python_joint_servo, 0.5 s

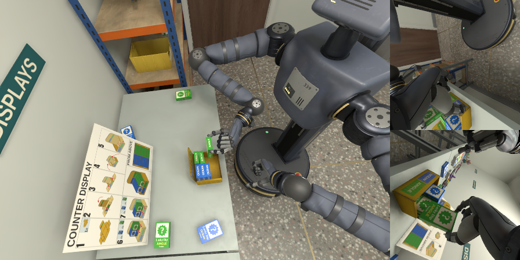R joints 85 19 -108 132 -6 -92 20, 481 15 161, 94 -27 -22, 28 96 0, 34, tips 15 13 124, 15 80 125, 6 45 63, -10 43 56, -22 42 51. L joints 78 77 -91 135 97 -48 -107, 384 178 70, 64 -29 -71, 69 63 36, 43, tips 15 -7 124, 15 -86 126, 6 -43 74, -10 -40 66, -22 -39 59. Torso joints 616. Base. Camera 595 310 829, -10 -49 -87, -92 37 -11
right.servo_j([1.489, 0.330, -1.888, 2.309, -0.109, -1.611, 0.343])
right.gripper.move(0.034)
right.move_thumb(0.015, 0.013, 0.124)
right.move_index(0.015, 0.080, 0.125)
right.move_middle(0.006, 0.045, 0.063)
right.move_ring(-0.010, 0.043, 0.056)
right.move_little(-0.022, 0.042, 0.051)
left.servo_j([1.356, 1.348, -1.583, 2.364, 1.692, -0.842, -1.862])
left.gripper.move(0.043)
left.move_thumb(0.015, -0.007, 0.124)
left.move_index(0.015, -0.086, 0.126)
left.move_middle(0.006, -0.043, 0.074)
left.move_ring(-0.010, -0.040, 0.066)
left.move_little(-0.022, -0.039, 0.059)
torso.move(0.616)
base.move(0.000, 0.000, 0.000)

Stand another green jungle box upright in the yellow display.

right.servo_j([1.456, 0.230, -1.954, 2.224, -0.239, -1.677, 0.324])
right.gripper.move(0.019)
right.move_thumb(0.016, 0.023, 0.123)
right.move_index(0.016, 0.072, 0.125)
right.move_little(-0.021, 0.041, 0.051)
left.servo_j([1.356, 1.349, -1.583, 2.364, 1.693, -0.841, -1.864])
left.move_index(0.015, -0.087, 0.126)
left.move_little(-0.021, -0.039, 0.059)
